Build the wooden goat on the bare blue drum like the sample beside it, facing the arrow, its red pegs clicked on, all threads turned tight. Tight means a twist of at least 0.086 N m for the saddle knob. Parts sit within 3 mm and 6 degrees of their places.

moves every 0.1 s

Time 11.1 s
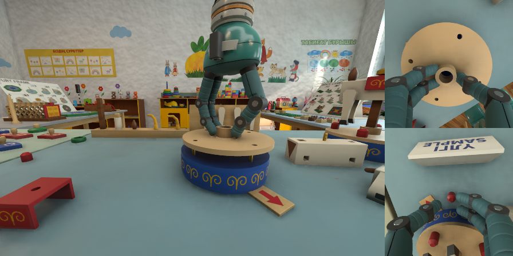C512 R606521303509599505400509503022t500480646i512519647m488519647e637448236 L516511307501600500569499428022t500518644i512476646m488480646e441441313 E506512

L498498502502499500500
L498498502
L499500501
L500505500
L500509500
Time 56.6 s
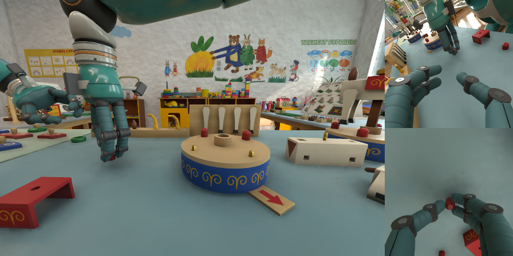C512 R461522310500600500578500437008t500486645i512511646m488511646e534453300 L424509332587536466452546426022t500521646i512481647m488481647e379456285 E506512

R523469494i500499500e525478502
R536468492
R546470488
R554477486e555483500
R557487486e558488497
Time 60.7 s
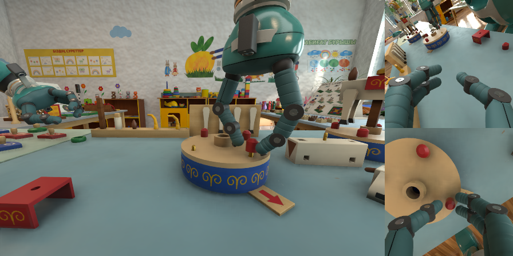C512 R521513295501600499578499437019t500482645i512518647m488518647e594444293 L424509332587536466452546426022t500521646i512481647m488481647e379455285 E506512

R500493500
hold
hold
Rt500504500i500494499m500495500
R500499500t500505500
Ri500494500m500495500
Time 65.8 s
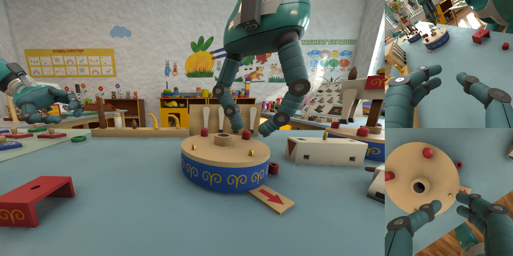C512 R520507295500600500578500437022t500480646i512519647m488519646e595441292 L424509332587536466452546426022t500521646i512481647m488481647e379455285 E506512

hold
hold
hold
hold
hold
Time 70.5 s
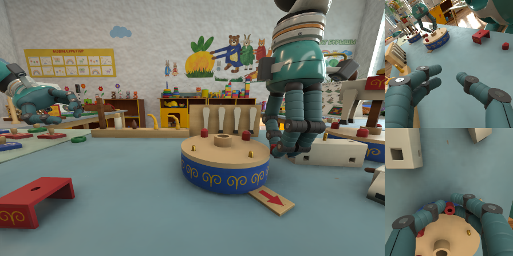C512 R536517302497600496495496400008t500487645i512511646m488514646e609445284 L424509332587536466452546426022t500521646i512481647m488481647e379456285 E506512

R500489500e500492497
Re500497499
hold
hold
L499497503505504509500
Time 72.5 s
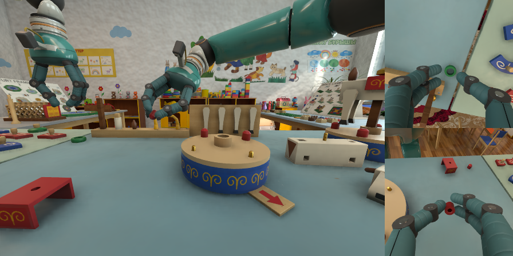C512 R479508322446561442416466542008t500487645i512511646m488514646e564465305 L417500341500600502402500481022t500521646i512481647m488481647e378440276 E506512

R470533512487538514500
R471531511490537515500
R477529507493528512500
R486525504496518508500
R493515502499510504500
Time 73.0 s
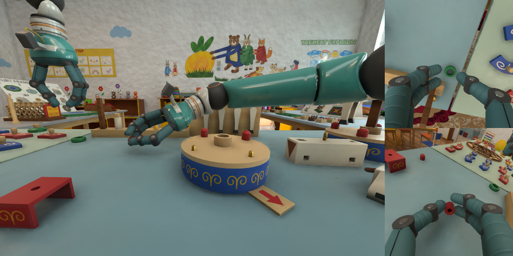C512 R466522327413539470456464582008t500487645i512511646m488514646e577490301 L417500341500600502402500481022t500521646i512481647m488481647e378440276 E506512

hold
hold
hold
R500503500501500500500
R500505500
R500504500
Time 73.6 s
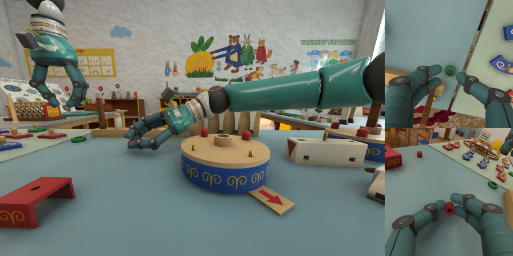C512 R465524327412539472457463582008t500487645i512511646m488514646e578492300 L417500341500600502402500481022t500521646i512481647m488481647e378440276 E506512

hold
R500503500
R500505500
R501506500
R501505500
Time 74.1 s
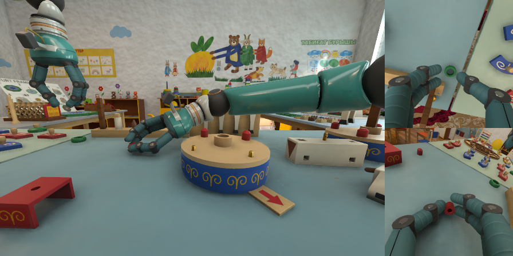C512 R466526327412539472457463582008t500487645i512511646m488514646e577493300 L417500341500600502402500481022t500521646i512481647m488481647e378440276 E506512

R500503500
hold
hold
Rm500498500
Rt500501500m500499500
Rt500499500i500501500m500501500
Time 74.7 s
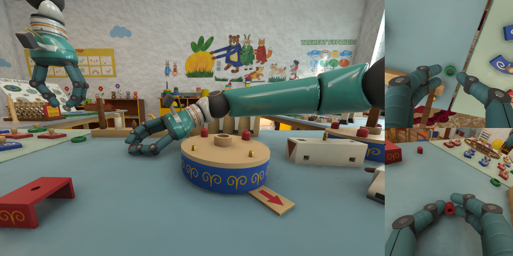C512 R466527327412539472457463582009t500487645i512511646m488515647e577494299 L417500341500600502402500481022t500521646i512481647m488481647e378440276 E506512

Rt500497500i500503500m500502500
Rt500496500i500504500m500504500
Rt500495500i500505500m500505500
Rt500496500i500506500m500503500
Rt500497500
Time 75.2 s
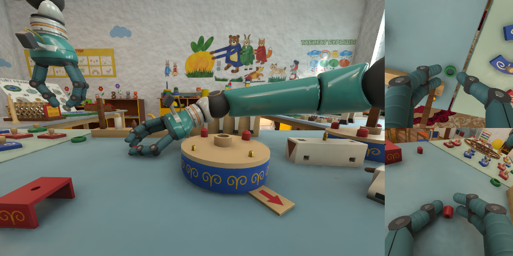C512 R466527327412539472457463582019t500482645i512516646m488519647e577494299 L417500341500600502402500481022t500521646i512481647m488481647e378440276 E506512

R500499500i500504501
R500493500
R500486500
R500483500e503487503
R500483500e503487503
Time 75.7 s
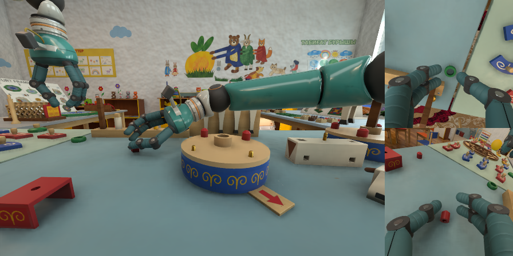C512 R466522327412539473457462582022t500480645i512519647m488519647e578490300 L417500341500600502402500481022t500521646i512481647m488481647e378440276 E506512

R500483500e503489502
R500485500e502491501
R500490500
hold
hold
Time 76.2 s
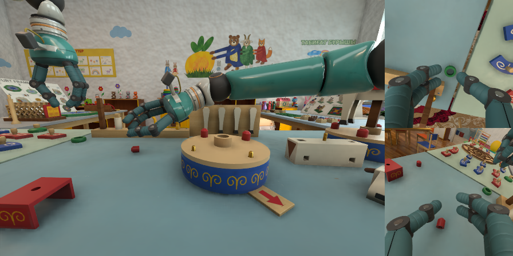C512 R466515327412539472457462582022t500480645i512519647m488519647e579486301 L417501341500600502402500481022t500521646i512481647m488481647e378440276 E506512

hold
R506498498503491495500
R513494497506482490500 L502500500500502500500i500499500
R518491496509474486500 L510502497500512500500
R522490494511469483500e465464509 L520505494500523499500
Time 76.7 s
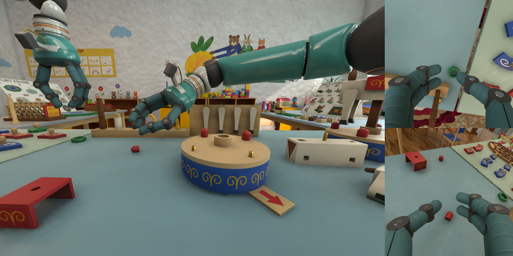C512 R472513325432556454429464561022t500480645i512519647m488519647e572479303 L421501340500600502400500493023t500521646i512480647m488481647e378440276 E506512

R524489494514467483500e463462507 L530506493500532499500
R524488493516466485500e468466502 L536507491500538499500
R524489492518466487500e475469500 L538507490500541499500
R524489491520466489500e485470499 L538507490500541499500
R524490490520466491500e496471497 L538509490500541499500
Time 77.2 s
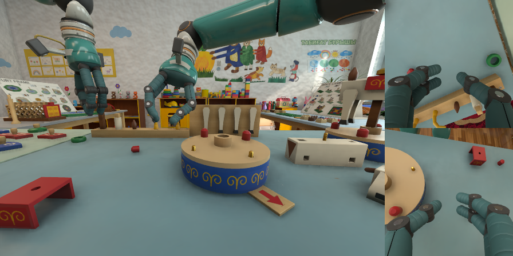C512 R487508320482585451403476494022t500480645i512519647m488519647e558461305 L441505335502600501422501563023t500521646i512480647m488481647e384438283 E506512

R525490491521467494500 L538510491499541499500
R525490491522467498500 L537512491499541499500
R525490490521467501500 L535515491499541499500
R525490490520468503500e533481493 L533517492500540498500e520501519
R524491491519470505500e536484491 L529519493500536499500e520501518
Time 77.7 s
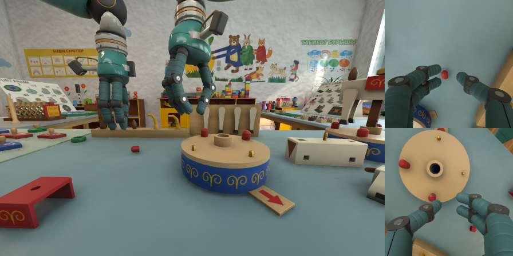C512 R502503316503599486427493432022t500480645i512519647m488519647e570448302 L460513330502600498488502599023t500521646i512480647m488481647e394439294 E506512

R520493492515475505500e533490491 L520522495500524499500
R515495494510482504500 L510523498499513499500
R507497497505490502500 L503515500
L500504500500501500500
L499500500
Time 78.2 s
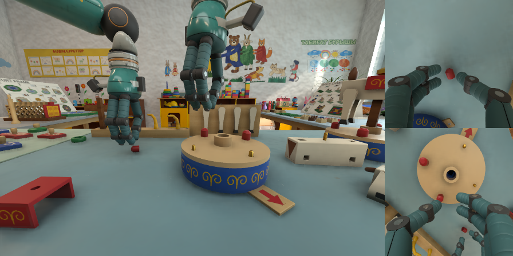C512 R507501315499600500445500416022t500480645i512519647m488519647e581445299 L465521329502600497507503600023t500521646i512480647m488481647e399441299 E506512

hold
L500501500
L500505500
L500510500
L500511500
L500509500
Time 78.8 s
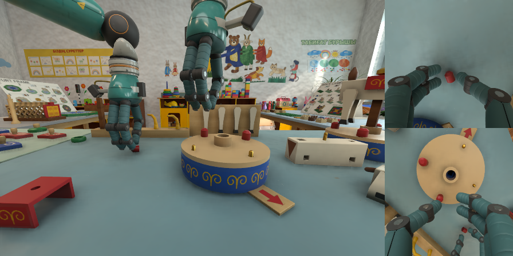C512 R507501315499600500445500417022t500480645i512519647m488519647e581445299 L465524329502600497507503600023t500521646i512480647m488481647e399443300 E506512

L500508500
L500508500
hold
Lt500501500
L500502500499501500500
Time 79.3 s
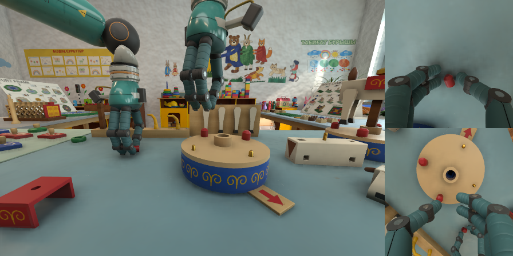C512 R507501315499600500445500417022t500480645i512519647m488519647e581445299 L465527329502600497507503600022t500520645i512480647m488481647e399444301 E506512

hold
Lt500502501
hold
L500500499
Lt500498501i500504500m500503500
L500500500t500498499i500503499m500503499
Lt500497499i500503499m500503499
Lt500497499i500503499m500503499
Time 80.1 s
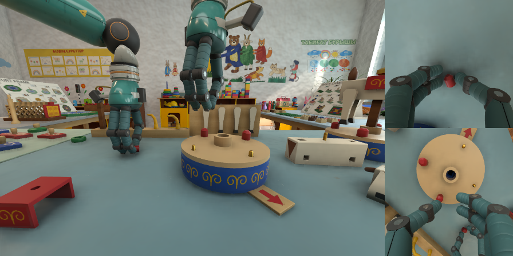C512 R507501314499600500445500417022t500480645i512519647m488519647e581445299 L465527329502600496507504600016t500517645i512484646m488484646e399444301 E506512

hold
Lt500499501i500500501m500500501
Lt500499500i500501500m500501500
Lt500499501i500502501m500502501
Lt500499500i500501500m500501500
Lt500498500i500502500m500502500
Lt500499500m500501500
Lt500498499i500502499m500502499
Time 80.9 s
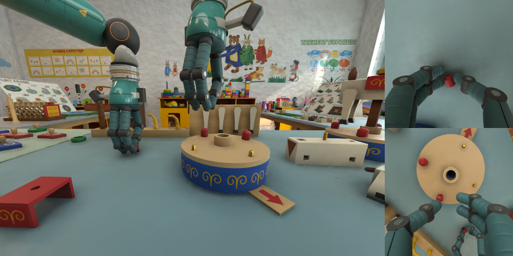C512 R507501315499600500445500417022t500480645i512519647m488519647e581445299 L465527329502600496507504600012t500515645i512486647m488486647e399444301 E506512

Lt500498499i500502499m500502499
L500497500
L500494500
L500491500i500501500
L500489500
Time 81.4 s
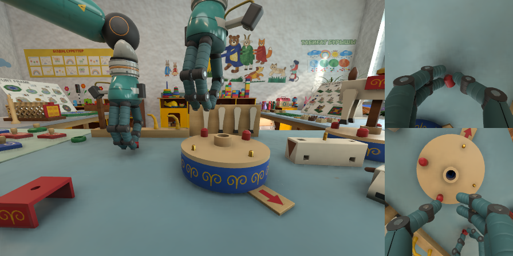C512 R507501315499600500445500417022t500480645i512519647m488519647e581445299 L465524329502600496507504600010t500514645i512488646m488486646e399443300 E506512

L500486500
L500486501
L500492500
L500498500
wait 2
L500500500
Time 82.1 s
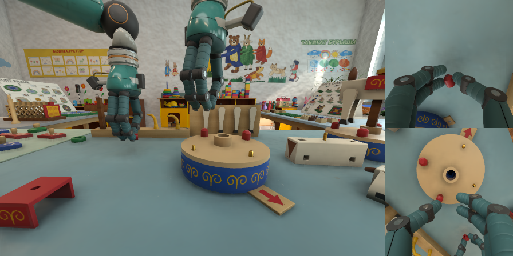C512 R507501314499600500445500417022t500480645i512519647m488519647e581445299 L465519329502600496507504600010t500514645i512488646m488486646e398441299 E506512

L500499500500498500500e501496499
L497498497497489505500m500502500e506494502
L494497493494479510500
L491496491491470513500t500499500
L489494490488465514500
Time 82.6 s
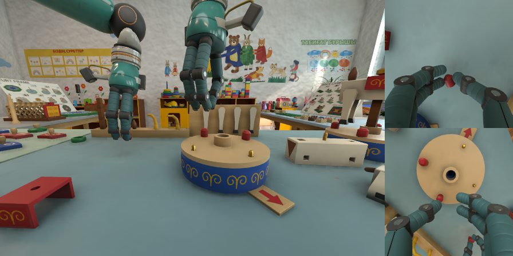C512 R507501315499600500445500417022t500480645i512519647m488519647e580445299 L461518325491598484470513595010t500515645i512488646m488486647e402439301 E506512

L488494490486463513500m500502499e512497506
L488496490484463512500e507499504
L487498490482462509500
L486500489481462506500
L484501489480463503500
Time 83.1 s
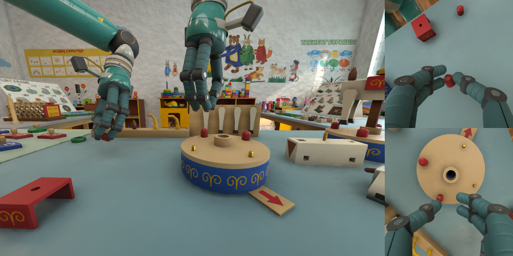C512 R507501314499600500445500417022t500480645i512519647m488519647e581445299 L454516319500585447414527543010t500515645i512488646m488487646e403441302 E506512

L484501489480463500500
L484502488481463498500
L484503488481463495500
L483505487482462492500e464512470
L483506487483462490500
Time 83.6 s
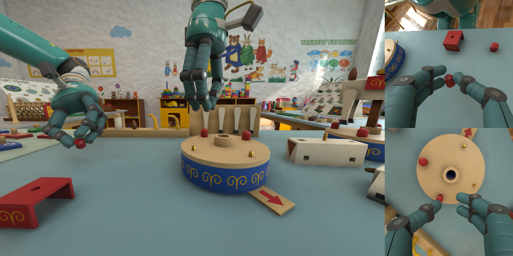C512 R507501314499600500445499417022t500480645i512519647m488519647e581445299 L446517312552559438414538465010t500515645i512488646m488487646e386449291 E506512

L485506486485463487500
L485508486488465486500
L488511489492473489500
L492513493495482492500
L497510497497491496500
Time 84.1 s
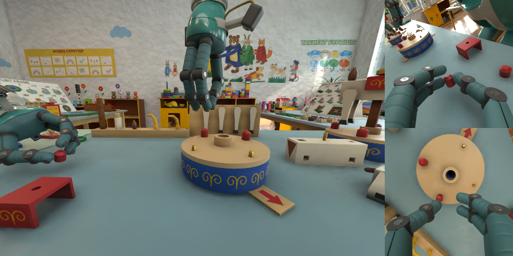C512 R507501315499600500445500417022t500480645i512519647m488519647e581445299 L440523307587536466452541422010t500515645i512488646m488487646e371454272 E506512

L499504499499497499500
L500500500
hold
hold
L500502500501500500500
L501504499502501501500
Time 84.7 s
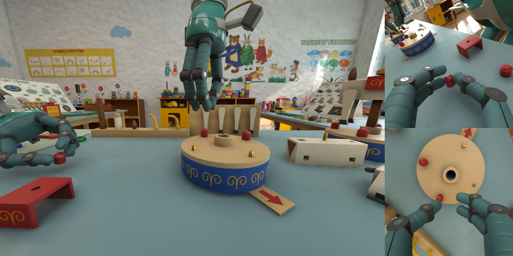C512 R507501315499600500445500417022t500480645i512519647m488519647e581445299 L440523307587536467453542422010t500515645i512488646m488487646e371454271 E506512

hold
L500502500
L500503500
L500505500
L500506500
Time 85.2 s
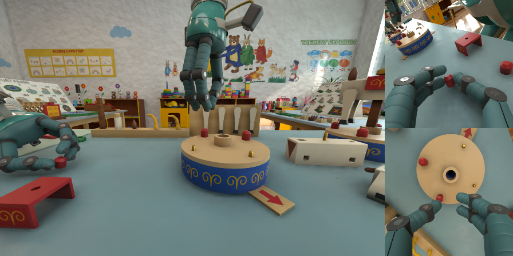C512 R507501314499600500445500417022t500480645i512519647m488519647e581445299 L440525306587537466452542423010t500515645i512488646m488487646e371455272 E506512

L500506500
hold
hold
hold
Lm500501500
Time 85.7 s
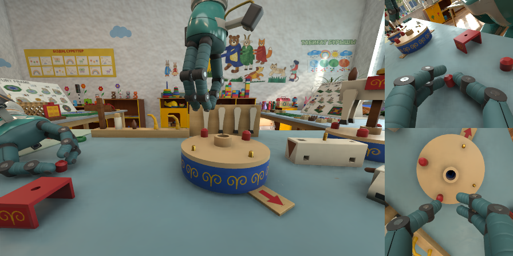C512 R507501314499600500445500417022t500480645i512519647m488519647e581445299 L440527307587537466452542423010t500515645i512488646m488487646e372455273 E506512

Lt500499500m500501500
Lt500502500i500498500m500498500
Lt500503500i500497500m500497500
Lt500505500i500495500m500496500
Li500495500m500496500
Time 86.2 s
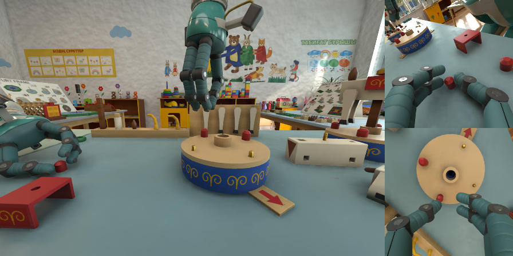C512 R507501314499600500445500417022t500480645i512519647m488519647e581445299 L440527306587537466452542423015t500517645i512486646m488484647e372455273 E506512

hold
Li500497501m500498500
L500496500t500501500
L500489500
L500484500i500499500
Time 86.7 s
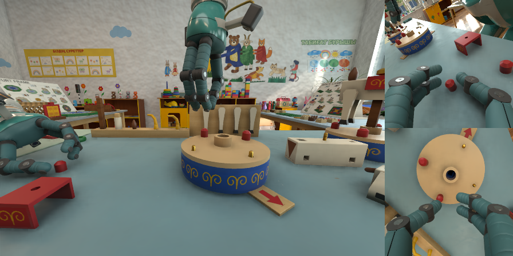C512 R507501314499600500445500417022t500480645i512519647m488519647e581445299 L440524306587537466452542423021t500520645i512481647m488481647e371455271 E506512

L500483500
L500484500
L500483500
L500487500
hold
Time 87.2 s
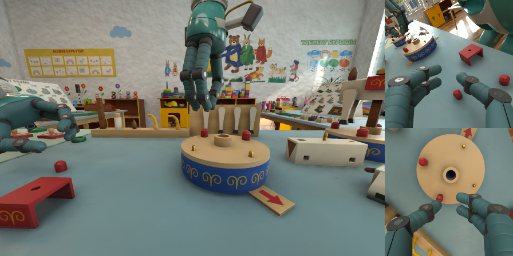C512 R507501314499600500445500417022t500480645i512519647m488519647e581445299 L440516306587537466452542423022t500520645i512481646m488481647e369453267 E506512

L500499500
hold
hold
R482503497500501500500 L483494506
R463506495 L464488512
R448507494500502500500 L451485516
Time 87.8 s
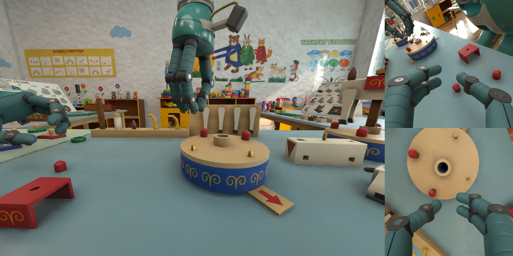C512 R499502313499600500444499417022t500480645i512519647m488519647e573446301 L432513309587537466452542423022t500520645i512481646m488481647e369452265 E506512

R440508493500503500500e442502506 L445483518
R437510492e437501501 L443481519
R436510492501502500500e436504496 L445482519
R436513493501503500500e436509491 L455485515
R438515493500503501500e440511486 L468489511
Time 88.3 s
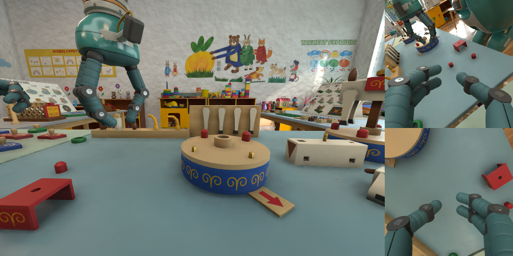C512 R460507309500600500440500420022t500480645i512519647m488519647e534448300 L399502318587537467452542423022t500520645i512481646m488481647e366453271 E506512

R442519493500502501500e442515482 L483494506
R448522494501502501500e447517479
R465525495e464517483
R483525498e482517493
R494515501e494509498 Le500500499
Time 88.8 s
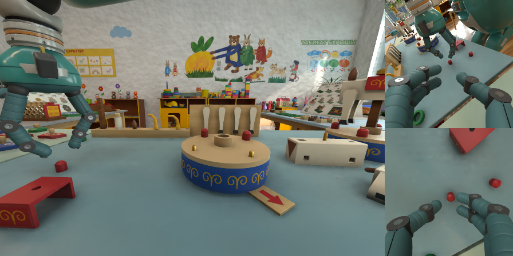C512 R441520306500600500438500422022t500480645i512519647m488519647e515458291 L399502320587537466452542423022t500520645i512481646m488481647e372455273 E506512

hold
hold
hold
hold
R500500500
R500503500
